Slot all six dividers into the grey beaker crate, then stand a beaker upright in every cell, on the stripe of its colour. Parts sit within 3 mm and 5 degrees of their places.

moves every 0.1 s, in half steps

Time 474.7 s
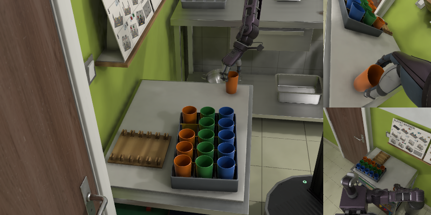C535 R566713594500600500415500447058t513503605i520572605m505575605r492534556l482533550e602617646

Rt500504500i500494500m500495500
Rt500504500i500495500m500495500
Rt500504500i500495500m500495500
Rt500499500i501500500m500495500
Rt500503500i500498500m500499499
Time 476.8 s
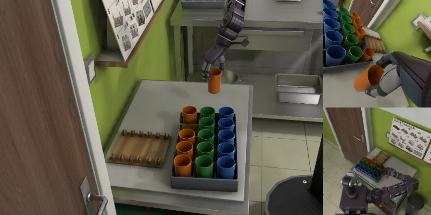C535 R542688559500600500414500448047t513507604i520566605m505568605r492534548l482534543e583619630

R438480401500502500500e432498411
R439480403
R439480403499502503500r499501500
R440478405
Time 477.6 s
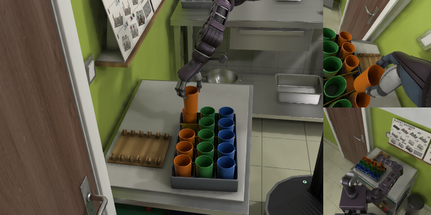C535 R516682518500600500413500451047t513507604i520566605m505568605r491536547l482535543e564620591

R479528464
R495530489
R501516502
R503504501500500500500
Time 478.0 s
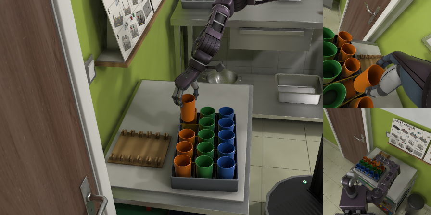C535 R514687515500600500413500451047t513507604i520566605m505568605r491536547l482535542e563623585

hold
hold
hold
hold
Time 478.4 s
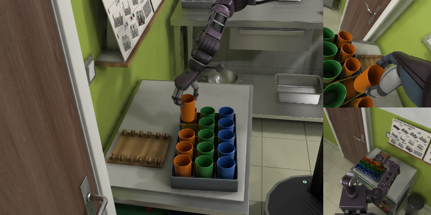C535 R514687515500600500413500451047t513507604i520566605m505568605r491536547l482535542e563623585

R505496502
hold
hold
R504498500
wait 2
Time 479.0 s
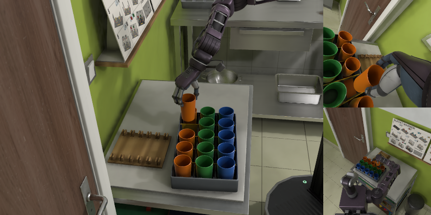C535 R514687516500600500413500451047t513507604i520566605m505568605r491536547l482535542e563622585

R501514497
R501532497
R500564496500502500500
R500586496
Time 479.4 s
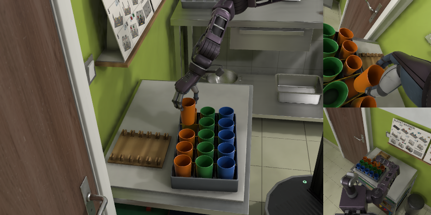C535 R514693515500600500413500451047t513507604i520566605m505568605r491536547l482535542e564626583

R502592495
R503580496
R504558500e507530477
R503534501
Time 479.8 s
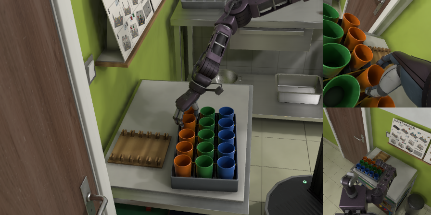C535 R514710515500600500413500452047t513507604i520566605m505568605r491536547l482535542e566636578

R502514499
hold
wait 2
Rt500508500i500496500m500497500
Rt499500500i500499500m500499500
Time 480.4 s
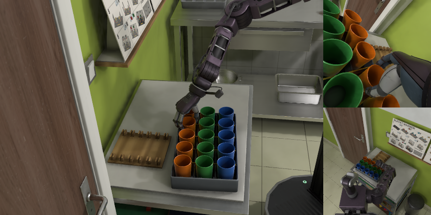C535 R514712515500600500412500452048t513507604i520567605m505568605r491536547l482535542e566637577

Rt500498500i500502500m500502500
Rt500496500i500504500m500504500
Rt501491500i500513500m500512500r500500501l500500501
Rt500488500i500515500m500513500r500497503l500498504
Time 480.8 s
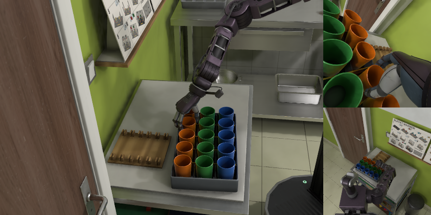C535 R514712515500600500412500452057t513502605i520572606m505573606r491536547l482535543e566636577

Rt500493500i500511500r500498505l500499503
Rt500499500r500499503l501498505
R502492499r500500502
R502478499r500501503l501499503
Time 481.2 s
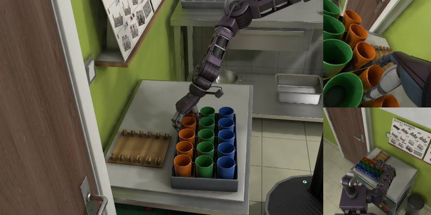C535 R514711515500600500412500452074t513496605i520583606m505582606r492534551l482533548e566636577

R503458492500498500500
R502440477r500501503l500500501
R498448454500496500500r500500502l500500501
R496482427500492500500
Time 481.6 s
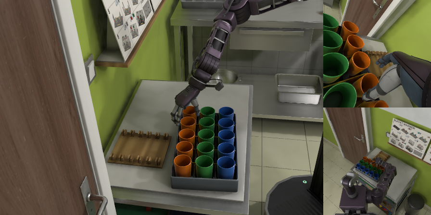C535 R513702511500600500413500450074t513497605i520583606m505582606r492535555l482533549e565632576

R496510420500492500500
R498516435500494500500
R499508465
R501502488
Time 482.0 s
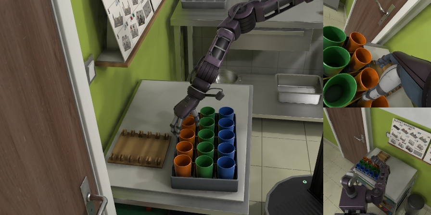C535 R512704498501600500415501447074t513497605i520583606m505583606r492534555l482533550e567634562

hold
R503498501501500502500
hold
hold
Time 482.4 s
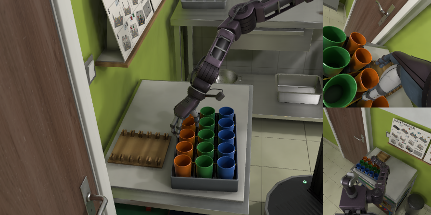C535 R512704498500600500415500447074t513497605i520583606m505583606r492534555l482533550e568635562

R504518498t500504500i500496500m501496500
R504534498
R504538498m500496500
R503526496t500503500i500497500m500495500
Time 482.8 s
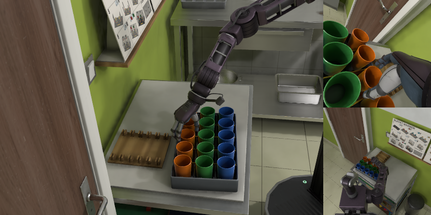C535 R512709498500600500415500447066t513500605i520579606m506579605r492534555l482533550e569638559

R502514499t500503500m500495500
Rt500504500i500497500m500495500
R503500501i500497500m500495500
Rt500503500m500495500
